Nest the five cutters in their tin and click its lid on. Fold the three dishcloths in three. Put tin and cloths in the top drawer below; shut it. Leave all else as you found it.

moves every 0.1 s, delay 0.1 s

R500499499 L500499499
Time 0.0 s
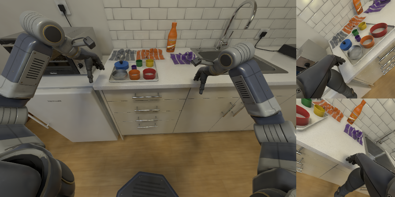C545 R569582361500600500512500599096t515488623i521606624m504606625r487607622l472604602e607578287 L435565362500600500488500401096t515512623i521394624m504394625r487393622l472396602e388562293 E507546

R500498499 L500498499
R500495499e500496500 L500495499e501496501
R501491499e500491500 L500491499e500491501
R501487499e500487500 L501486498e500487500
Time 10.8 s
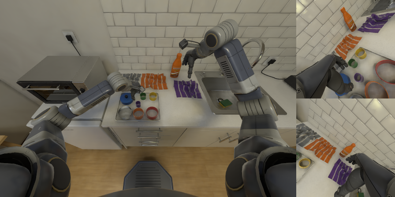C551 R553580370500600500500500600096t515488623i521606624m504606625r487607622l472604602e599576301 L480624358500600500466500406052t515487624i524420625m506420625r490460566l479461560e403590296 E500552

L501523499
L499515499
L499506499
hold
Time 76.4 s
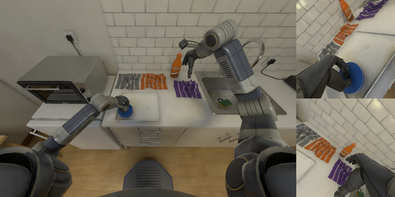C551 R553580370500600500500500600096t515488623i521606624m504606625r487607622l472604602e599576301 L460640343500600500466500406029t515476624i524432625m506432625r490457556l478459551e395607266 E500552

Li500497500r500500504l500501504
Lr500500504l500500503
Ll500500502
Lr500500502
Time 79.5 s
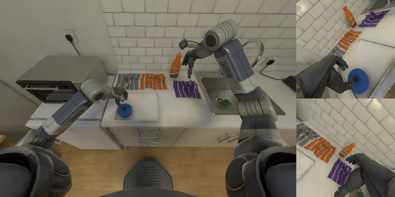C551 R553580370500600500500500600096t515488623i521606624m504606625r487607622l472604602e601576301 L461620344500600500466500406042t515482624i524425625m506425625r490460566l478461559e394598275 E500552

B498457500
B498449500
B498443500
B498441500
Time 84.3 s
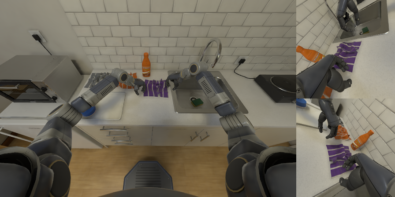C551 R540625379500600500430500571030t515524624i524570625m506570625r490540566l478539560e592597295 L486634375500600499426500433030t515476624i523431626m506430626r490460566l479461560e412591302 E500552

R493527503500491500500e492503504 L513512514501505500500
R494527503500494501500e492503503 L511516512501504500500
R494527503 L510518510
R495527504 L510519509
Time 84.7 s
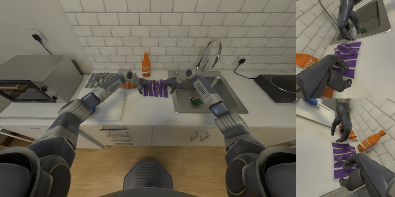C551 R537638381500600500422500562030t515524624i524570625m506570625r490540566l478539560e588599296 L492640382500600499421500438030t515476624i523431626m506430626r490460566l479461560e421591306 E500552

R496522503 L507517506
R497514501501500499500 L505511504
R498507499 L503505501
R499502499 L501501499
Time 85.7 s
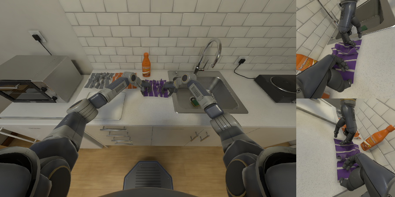C551 R536647382500600500422500562030t515524624i524570625m506570625r490540566l478539560e585601296 L495647385500600500422500438030t515476624i523431626m506430626r490460566l479461560e428592308 E500552

R499498498
R499499498
hold
hold
R500501499 L499500499
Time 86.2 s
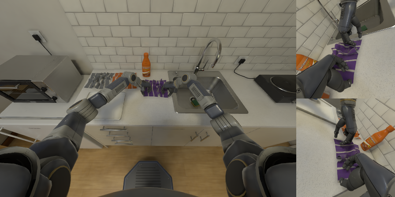C551 R536647382500600500422500562030t515524624i524570625m506570625r490540566l478539560e585602296 L495647385500600500422500438030t515476624i523431626m506430626r490460566l479461560e428592308 E500552

R500502499 L500502499
R499504499 L500505499
R499507500 L500507499
R500508500 L500507499
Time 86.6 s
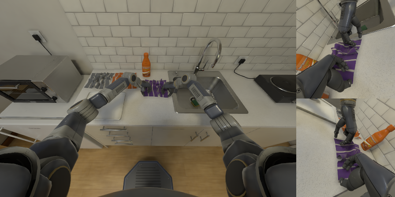C551 R536648382500600500422500562030t515524624i524570625m506570625r490540566l478539560e584602296 L495648385500600500422500438030t515476624i523431626m506430626r490460566l479461560e428593308 E500552

R500507500 L500506499
R500505499 L500505499
R500503499 L500503499
hold
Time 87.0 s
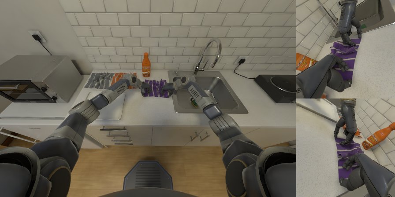C551 R536652383500600500422500562030t515524624i524570625m506570625r490540566l478539560e583603295 L495652386500600500422500438030t515476624i523431626m506430626r490460566l479461560e429594307 E500552

R500501499500500500500 L500501498
R500501499
Rt500500501
Rt500503501i500496500m500496500 Lt500496501i500505500m500505500
Rt500504500i500495500m500495500 Li500506500
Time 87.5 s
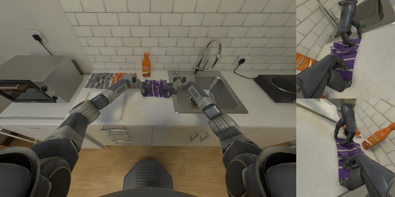C551 R536652383500600500422500562030t515524624i524569625m506569625r490540566l478539560e583603296 L496652386500600500422500438030t515476624i523431626m506431626r490460566l479461560e430594308 E500552

Rt500506500i500495500m500495500 Lt500495500i500506500m500506500
Rt500506500i500495500m500495500 Lt500493500i500506500m500506500
Rt500505500i500495500m500495500 Li500506500m500506500
Rt500505500i500494500m500495500 Lt500494500i500506500m500506500
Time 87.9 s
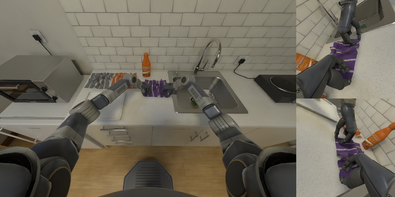C551 R536652383500600500422500562018t515530625i524563626m506563625r490540566l478539560e583603296 L496651386500600500422500438016t515470625i524439626m506438626r490460566l479461560e430594308 E500552

Rt500505500i500494500m500495500 Lt500494499i500507499m500506499
Rt500505500i500494500m500495500 Lt500493499i500507499m500506499
Rt500506500i500494500m500495500 Li500506500m500505500
Rt500506500i500494500m500495500 Lt500496500i500505500m500504500
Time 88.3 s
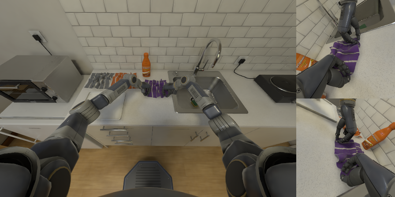C551 R536651383500600500422500562006t515535625i524556626m506556626r490540566l478539560e583603296 L496652386500600500422500438001t515463624i524447625m506446625r490460566l479461560e430594308 E500552

Rt500506500i500494500m500495500 Lt500496500i500505499m500505500
Rt500506500i500493499m500494500 Lt501496500i500505499m500505500
Rt500509499i499494498m500494499 Lt501494500m500504500
Rt501510497i498494498m500496498 Lt501493500m500503500
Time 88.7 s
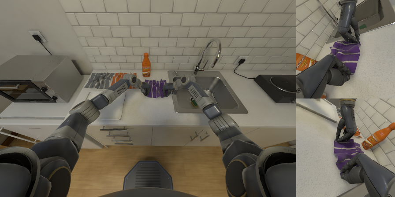C551 R536651383500600501422500562000t515537626i525551626m506552627r490540566l478539560e583603296 L496652386500600500422500438000t514461625i525450626m506451626r490460566l479461560e430594308 E500552

Rt502522492i496489496m499491495r500500497l501501498 Lt501493499
Rt504532485i494484493m498486491 Lt501491497i499503499m500504498
Rt504534484i494484493m498485491r500500497l501501497 Lt502479493i497507497m499509495r500500497l500500498
Rm498485491r500500497 Lt504470487i495512495m498514492
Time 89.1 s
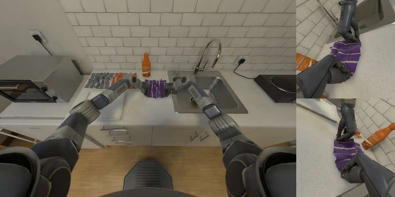C551 R536651383500600501422500562000t515539626i525549625m508551626r490540564l479540558e583603296 L496651386500600500422500438000t514458625i524454624m506452626r490460566l479461560e430594308 E500552

Rr500500497l500500498 Lt504468486i495513494m498515491r500500497l501500497
Rr500500497l500500498 Lr500500497
Ri494485493r500500497l500500498 Lr500500497l501499498
Rl500501498 Lr500500497l501500498
Rr500501497l500501498 Lr500500497l500500498
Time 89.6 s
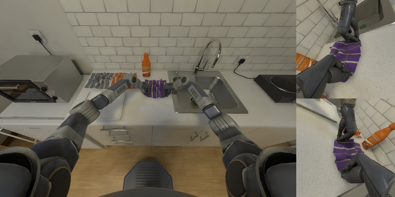C551 R536651383500600500422500562000t514540625i525549625m505550625r490540560l479540554e583603296 L496652386500600500422500438000t514455625i523453625m506453626r490460561l479460556e430594308 E500552

Rl500501498 Ll500500498
R500499499l500501498 L499498499r500499497l500500498
R500495499r500501499 L498495498l500499498
R500489500 L498489498l500499498e495494502
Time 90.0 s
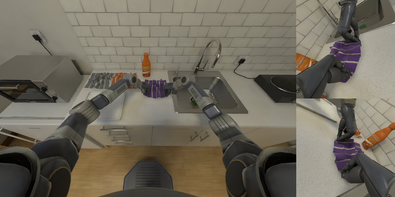C551 R536651383500600500422500562000t514540625i525549625m505550625r490541557l478541552e583603296 L496651386500600500422500438000t514455625i523453625m506453626r490460558l479460553e430594308 E500552

R500484500t505532485r499501499 L498484497r500499499e494492503
R500482500r499501499 L497482497l500499499
R500483500 L498483497r500499499l500499499
R500484501 L498484497r499499499
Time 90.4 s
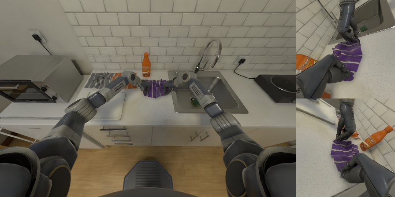C551 R536645383500600500422500562000t514540625i525549625m505550625r490542556l478542551e584601297 L495645385500600500422500438000t514455625i523453625m506453626r490459557l478459551e427591308 E500552

R500484501e503490506 L497484498t501500500i501499501m501499500r499498499
R499487500 L498487498t501502500i501497501m501497500r500500503l501501503
R500492500 L499492498r500501506l501502505
R500496499 L499496498t501500498i500497500m499498499r500502507l501502506
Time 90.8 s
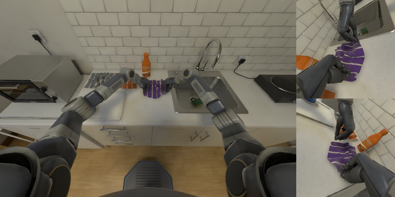C551 R536639384500600500422500562000t514540625i525549625m505550625r490543556l478542551e586598298 L494639384500600500422500438000t515458625i524451625m507450626r490458558l478459553e425589308 E500552

R500498499 Lr500501505l500501505
Lt501499499m499500500r500501504
Lt501496499i501499500m500501500r500500501l500500501
Lt502494498m500502499r500500499l501500499
Lt502496498i501497500m500501499r500499498l501500498
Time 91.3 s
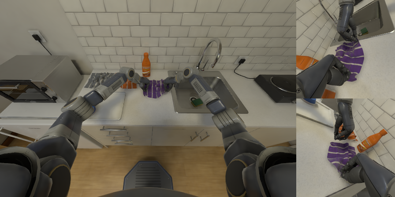C551 R536638384500600500422500562000t514540625i525549625m505550625r490543556l478542551e586597299 L494638384500600500422500438000t514458624i523453625m506449625r490460564l479460558e424589309 E500552

R499500498 Lt502497499
Lt501496499r500500499
Lm500502500r500500499
Lr500500499l500500499
Li501497501m500501500
Lt501497499i502496501
Ll500500501
Lm500501499r500500501
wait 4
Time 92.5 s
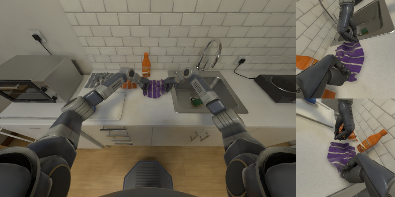C551 R536638384500600500422500562000t514540625i525549625m505550625r490543556l478542551e586597298 L494638384500600500422500438000t513458624i524453625m506449625r490459563l479460557e424589309 E500552

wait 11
Li502495502
Lt501499499i502492502m500502499
Lt500513502i502479504m499508491
Lt499530503i499463503m499513473r500500501
Lt498542501i496453499m501508458r500500502l500500501
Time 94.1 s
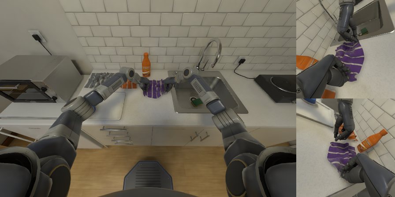C551 R536638384500600500422500562000t514540625i525549625m505550625r490543556l478542551e586597298 L494638384500600500422500438002t514465625i525441628m505455619r490459563l478460557e424589309 E500552

Lt501542497i494464497m501498462l500500502
Li495478496r500500502
Li495488496
Li496494498m500499498l501500501
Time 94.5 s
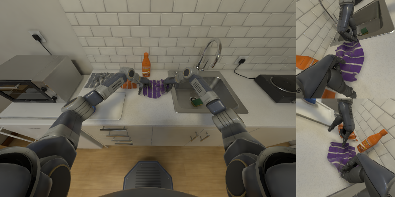C551 R536638384500600500422500562000t514540625i525549625m505550625r490543556l478542551e586597298 L494638384500600500422500438068t514510624i519399626m506457576r490459565l478460559e424589309 E500552

Li497500500
L500501499t500491501i498511501m500500499
L500505499t501488501i499511501
L501510500t500485501i499513500
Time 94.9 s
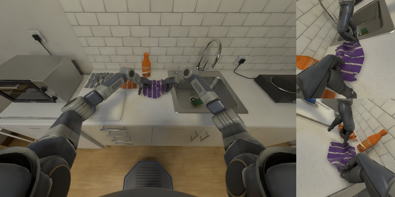C551 R536638384500600500422500562000t514540625i525549625m505550625r490543556l478542551e586597298 L494639384500600500422500438067t515510623i516400625m506456575r490459566l479460559e424589309 E500552

L501515501t500487500i500511500
L502515501t500487500i500512500
L501511500t500487500i500512500
L500506499t500488500i500512500
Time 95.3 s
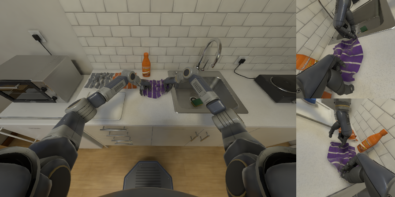C551 R536638384500600500422500562000t514540625i525549625m505550625r490543556l478542551e586597298 L495645385500600500422500438038t515490624i515418625m506456574r490459566l479460559e427591308 E500552

Lt500490500i500511500
Lt500491500i500505500
Lt500500499i500504500
Lt500502500i500501500
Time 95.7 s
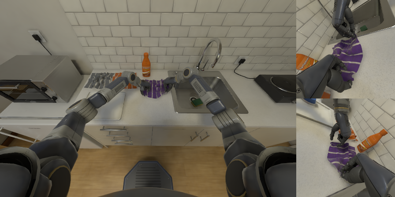C551 R536638384500600500422500562000t514540625i525549625m505550625r490543556l478542551e586597298 L495646385500600500422500438021t515479624i515429626m506456574r490459566l479460559e427592308 E500552

Lt500499500i500503499
Lt501486498i501513497m500500498r500500498l500500499
Lt500497500i499500500m501500500r500501500l500501500
Lt500494499i500505499m500500499
Lt499504501i499494501m500500501r500500501l500500501
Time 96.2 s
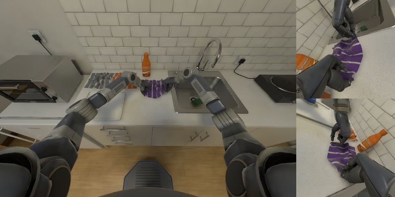C551 R536638384500600500422500562000t514540625i525549625m505550625r490543556l478542551e586597298 L495646385500600500422500438010t515472623i516437624m506456573r490460565l479461559e427592308 E500552

Lt500503501
hold
L500500499
L500502499
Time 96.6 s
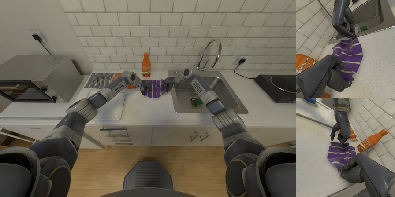C551 R536638384500600500422500562000t514540625i525549625m505550625r490543556l478542551e586597298 L495646385500600500422500438016t515475624i515432625m506456574r490460566l479461560e427592308 E500552

L500505499
L499508498
L499510498
L499509499
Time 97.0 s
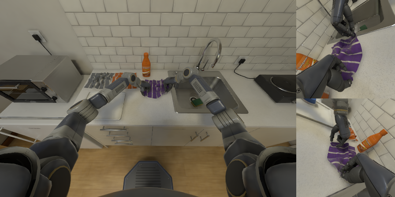C551 R536638384500600500422500562000t514540625i525549625m505550625r490543556l478542551e586597298 L495649385500600500422500438017t515476625i515431625m506456574r490460566l479461560e428593308 E500552

L500506499
hold
hold
Lt500494500i500503501
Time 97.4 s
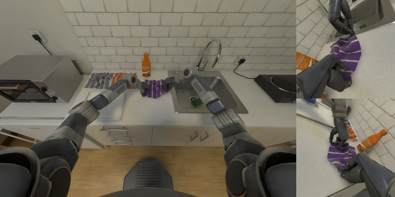C551 R536638384500600500422500562000t514540625i525549625m505550625r490543556l478542551e586597299 L495652386500600500422500438017t515476625i515431625m506456574r490460566l479461560e429594307 E500552

hold
Lt500494500i500505500
Lt500495500i501507500
Lt500496500i501507500
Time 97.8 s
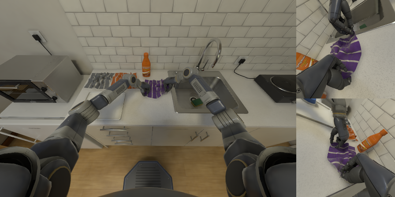C551 R536638384500600500422500562000t514540625i525549625m505550625r490543556l478542551e586597299 L495651386500600500422500438009t515470625i515435626m506456574r490460566l479461560e429594307 E500552

Lt500495500i501506500
Lt500495500i501507500
Lt500495500i501507500
Lt500495500i501507500
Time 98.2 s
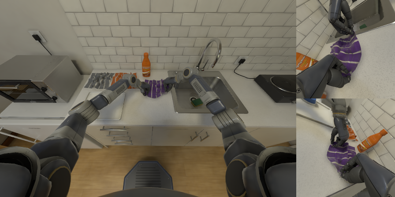C551 R536638384500600500422500562000t514540625i525549625m505550625r490543556l478542551e586597299 L495651386500600500422500438000t515464625i516442626m506456574r490460566l479461560e429594307 E500552

Lt500495500i501508499
Lt500494500i501508498
Lt500493499
Lt500491497i501509497l500500499
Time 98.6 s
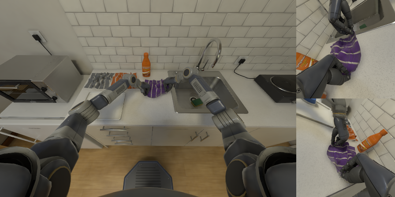C551 R536638384500600500422500562000t514540625i525549625m505550625r490543556l478542551e586597299 L495651386500600500422500438000t515461626i517446626m506456574r490460566l479461560e429594307 E500552

Lt501480492i503521492m500500497r500500497l500500497
Lt503471486i506530485
Lt503469485i506532484m500500497r500500497l501500497
Lm500500497r500500497l501499498
Lm500500497l501499498
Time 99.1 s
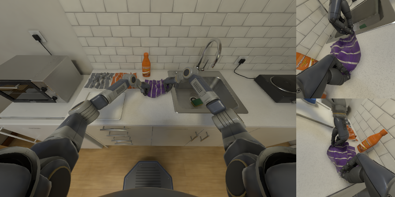C551 R536638384500600500422500562000t514540625i525549625m505550625r490543556l478542551e586597299 L495651386500600500422500438000t515460625i516447626m506456571r490460563l479461556e429594307 E500552

Lm500500497r500500497l500500498
Lm500500497r500500497l500500498
Lm500500497l500500498
L499500498m500500497r499499497l500499498
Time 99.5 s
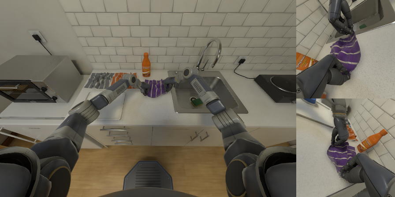C551 R536638384500600500422500562000t514540625i525549625m505550625r490543556l478542551e586597299 L495651386500600500422500438000t515461625i516447626m506456567r491460559l479460554e429594308 E500552

R499497499 L498497498m500500497l500499498e499496502
R498494500 L498492498m500499498e497494503
R497491500 L498484499r500499499l500499499
R496489499 L497480499m500499499r500498499
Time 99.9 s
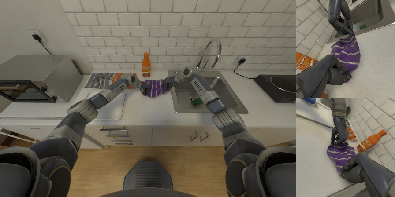C551 R535637385500600500422500562000t514540625i525549625m505550625r490543556l478542551e586597299 L494649385500600500422500438000t515461625i516447626m506456563r490459557l478459552e428593308 E500552

R496487499 L497478498
R496486500 L497478498
R496486500 L497478499
R497487499 L497478498
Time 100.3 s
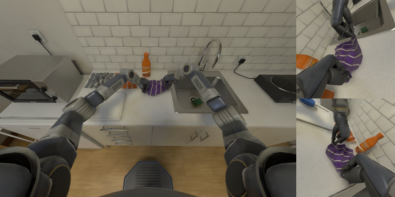C551 R534631385500600500422500562000t514540625i525549625m505550625r490543556l478542551e586595300 L493640385500600500422500438000t515460625i516447626m506455563r490457556l478458551e425590308 E500552

R497488498 L495479498
R496487498 L493479499
R496487499 L493480498e494490502
R496487499 L492481498e494489503
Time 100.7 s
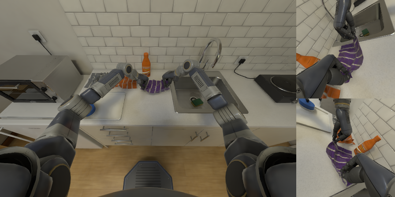C551 R533626385500600500422500562000t514540625i525549625m505550625r490543556l478542551e586593302 L491631385500600500422500438000t515460625i516447626m506455563r490457556l478458551e422587309 E500552

R496487498 L491481499
R497487498 L491480499
R497488499 L491480499
R497488499 L492482499
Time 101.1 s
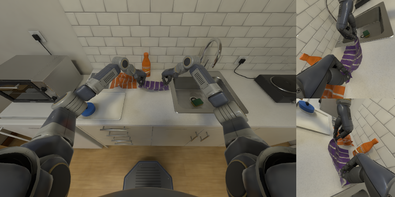C551 R531621385500600500422500562000t514540625i525549625m505550625r490543556l478542551e586590303 L487622385500600500422500438000t515460625i516447626m506455563r490457556l478458551e419583309 E500552

R498490499 L494486499
R499493499 L496491498
L498495499
L499498499
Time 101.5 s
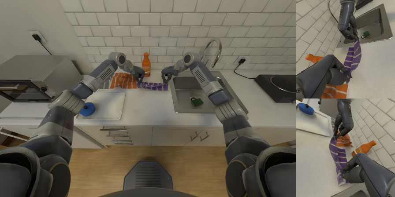C551 R530617385500600500422500562000t514540625i525549625m505550625r490543556l478542551e585589304 L485617385500600500422500438000t515460625i516447626m506455563r490457556l478458551e417580310 E500552

hold
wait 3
R499496498 L499495498
R498491497 L497491498
R497484497e501490504 L495485497
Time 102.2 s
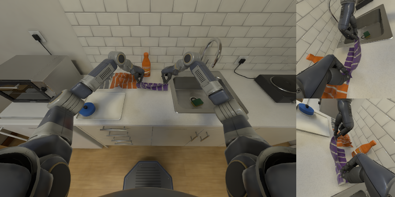C551 R530617385500600500422500562000t514540625i525549625m505550625r490543556l478542551e585588304 L485616385500600500422500438000t515460625i516447626m506455563r490457556l478458551e417580310 E500552

R496480497 L494480496
R496478496 L494478496
R496478496 L494478496
R496478496 L494478496e496487502
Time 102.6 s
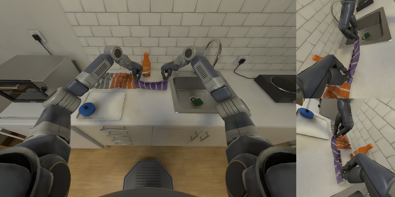C551 R529608384500600500422500562000t514540625i525549625m505550625r490543556l478542551e586585306 L482608384500600500422500438000t515460625i516447626m506455563r490457556l478458551e415577310 E500552

R496478496 L494478496
R496478496 L494478496
R496478496 L494478496
R496478497 L494478496
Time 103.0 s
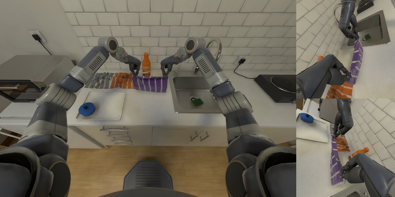C551 R527598383500600500422500562000t514540625i525549625m505550625r490543556l478542551e586580308 L479598383500600500422500438000t515460625i516447626m506455563r490457556l478458551e413572310 E500552

R496478497 L494478497
R496478496e499486504 L494479497
R496479496e498485505 L494480496
R498484497e497490504 L495484496
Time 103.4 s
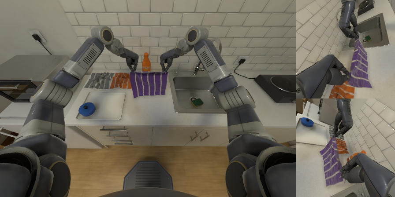C551 R525589382500600500422500562000t514540625i525549625m505550625r490543556l478542551e585574310 L477589382500600500422500438000t515460625i516447626m506455563r490457556l478458551e412567310 E500552

R498489497e498492503 L497488498
Re498496502
L500498498
hold
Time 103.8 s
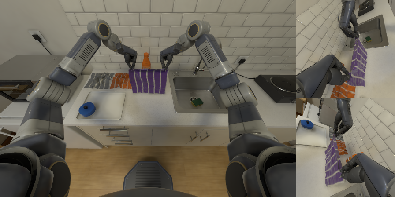C551 R525585381500600500422500562000t514540625i525549625m505550625r490543556l478542551e585571311 L475585382500600500422500438000t515460625i516447626m506455563r490457556l478458551e412565310 E500552

hold
hold
hold
hold
